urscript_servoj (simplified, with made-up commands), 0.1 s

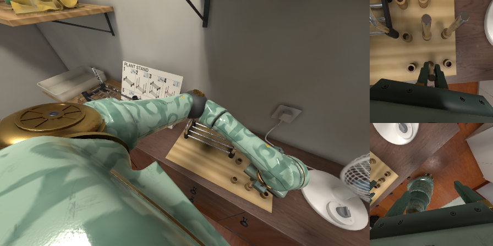R joints 47 70 -25 132 149 -147 122, 342 -334 1051, 0 0 -100, -18 -98 0, 110. L joints 77 8 -96 102 87 -105 129, 412 -29 883, 27 0 -96, -1 -100 0, 15. Torso joints 345. Base. Head 46 49. Camera 118 56 1379, 46 47 -75, 72 -70 0
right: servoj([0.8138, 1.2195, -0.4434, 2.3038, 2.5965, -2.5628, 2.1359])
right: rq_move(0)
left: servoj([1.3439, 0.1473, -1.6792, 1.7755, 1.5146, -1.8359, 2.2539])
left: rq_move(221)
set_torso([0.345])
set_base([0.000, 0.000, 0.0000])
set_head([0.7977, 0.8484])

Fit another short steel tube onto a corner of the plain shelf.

left: servoj([1.3631, 0.1477, -1.6731, 1.7870, 1.5408, -1.8492, 2.2648])
left: rq_move(255)
set_base([0.000, 0.000, -0.0001])
